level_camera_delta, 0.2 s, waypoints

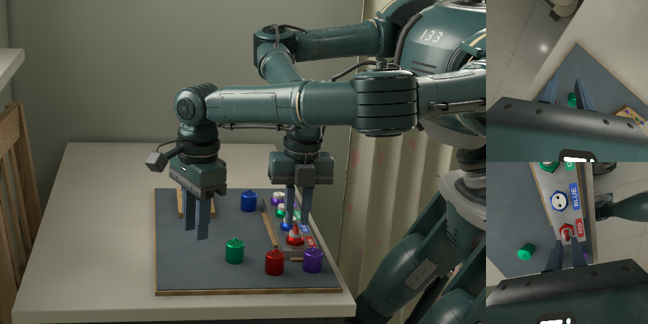R 125 537 1229, 0 100 0, 99 0 12, 17. L -53 506 1097, 0 100 0, -52 0 85, 31. Base. Camera 622, 2 33 94, 100 -5 0

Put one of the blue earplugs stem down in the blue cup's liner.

R485485515500499499505 L500500500500499500500 B499500500
